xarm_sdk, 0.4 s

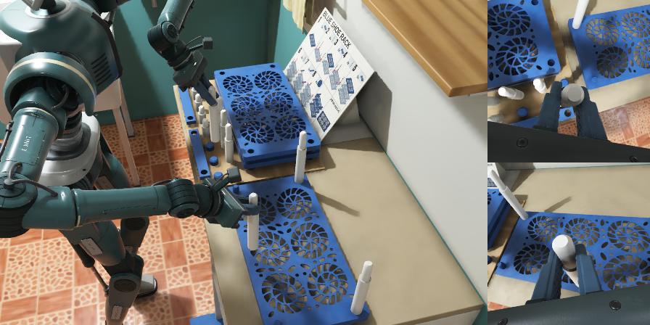R 462 -373 253, 69 39 -61, 49 -87 -1, 17. L 391 -3 283, 55 -17 -82, -31 -95 -1, 18. Base. Camera 390 -1112 1086, 5 73 -69, 100 -8 -1
right.set_servo_cartesian([462.0, -373.2, 252.5, -179.5, -52.4, 28.6])
right.set_gripper_position(133)
left.set_servo_cartesian([390.7, -2.6, 283.5, -179.6, -34.9, -18.4])
left.set_gripper_position(137)
base.move(0.0, 0.0, 0.0)

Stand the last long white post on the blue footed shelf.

right.set_servo_cartesian([471.0, -463.3, 228.8, -180.3, -52.5, 24.3])
right.set_gripper_position(0)
left.set_servo_cartesian([397.1, -44.7, 238.9, -179.4, -34.8, -20.9])
left.set_gripper_position(4)
base.move(-0.2, 0.1, 0.0)
